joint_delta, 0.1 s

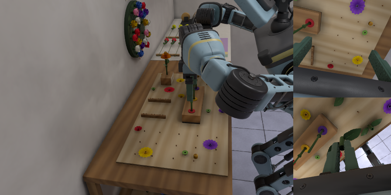R joints 130 40 -78 118 105 -103 -70, 422 -154 1001, 0 -1 -100, -50 -87 1, 10. L joints 148 49 -94 114 -67 98 -115, 438 221 1043, 0 0 -100, 0 100 0, 110. Torso joints 356. Base. Camera 331 1062 1545, 28 -80 -53, -96 -26 -10

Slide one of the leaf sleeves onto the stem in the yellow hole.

R570411480419550503517497 L497501499501498498499500 T502
